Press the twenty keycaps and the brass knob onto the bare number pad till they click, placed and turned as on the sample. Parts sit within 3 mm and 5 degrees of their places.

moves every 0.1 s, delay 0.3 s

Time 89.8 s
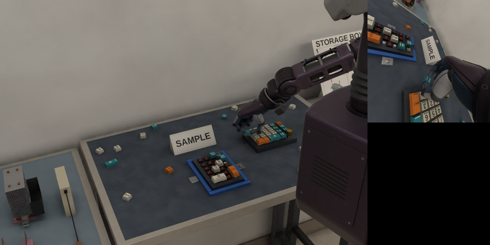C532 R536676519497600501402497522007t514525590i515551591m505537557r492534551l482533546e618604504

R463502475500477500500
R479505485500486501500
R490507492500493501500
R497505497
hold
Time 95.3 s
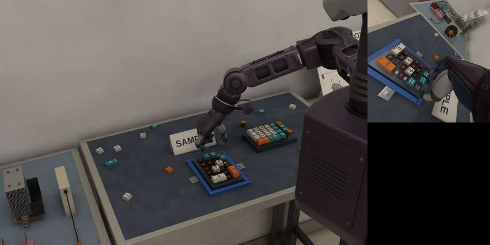C532 R513675504513599505408514463017t514519591i514560592m505536562r492533556l482532550e590605507

R565499481496460504500
R565500481495459503500
R565501482495458502500
R565503483494459501500e529499492
R558510484495463500500e521492494
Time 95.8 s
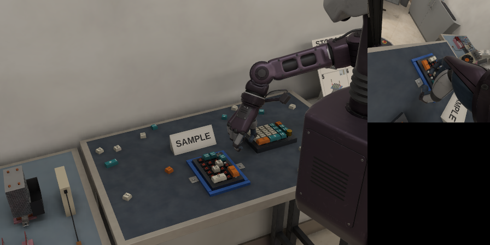C532 R538672498504600506438507422020t514517591i514562592m505536562r492533556l482532550e610607506

R547518487495470499500e512496496
R531525491497479499500e503502499
R518527495498488499500
R508522497
R503514498500498499500
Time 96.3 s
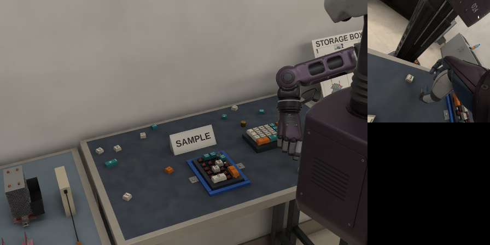C532 R567675490499600498498498400020t514517591i514562592m505536562r492533556l482532550e624607502

R500507499
R499502499
hold
hold
hold
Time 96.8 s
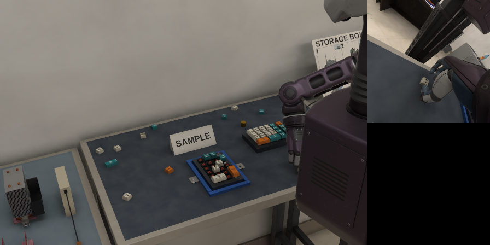C532 R572685489500600497509497400020t514517591i514562592m505536562r492533556l482532550e623610503

R499506499t501511499i501489500
R498512499t500503499i500497499r500500499
R498510499500499500500t500503500i500497500r499500500
R499504499t500502500i500499500
R500500499t500499499i501496499m500500499r500501499l501501499
Rt500500499i500496500m500500501r500501500l501500500
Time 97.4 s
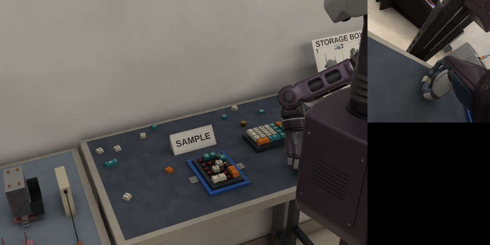C532 R572688489500600497509497400012t514522590i515557591m505536562r492533555l482532550e622611503

Rt500503500i500496500m500500501
Rr500500501
hold
Rt500499500
R500498499t500501499i500497499m500500498r500500498l500501499
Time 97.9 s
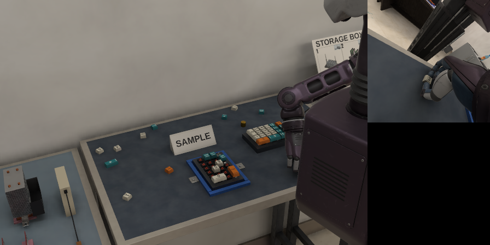C532 R572688489500600497510497401008t514524590i515552591m505536562r492534555l483533550e622612503

R500497499m500500497l500500498
R499494499t500503499r500500497l500500498
R499492498500501500500i501497499m500500497l500500498
R496490498500506500500r500500498l500500498
R492491498500512500500m500500498r500500498
R485494498500523500500t501503499i500497499m500501498l500501499
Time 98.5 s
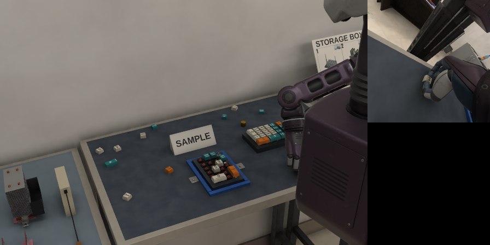C532 R572687489500600497510497401006t514525590i515551591m506536560r492534554l482533548e622612503

R479497498500533500500e508498497
R474499498500542500500
R471499498500545501500
R470499497500547501500
R471499497500547501500e508494497
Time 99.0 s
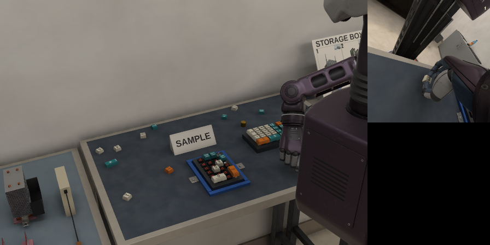C532 R566684488500600497480497402007t515525590i515551592m506537557r492534551l482534546e625610502

R474499497500542501500
R478498498500535501500
R480499497500531500500
R481496497500529500500
R480493496500529501500
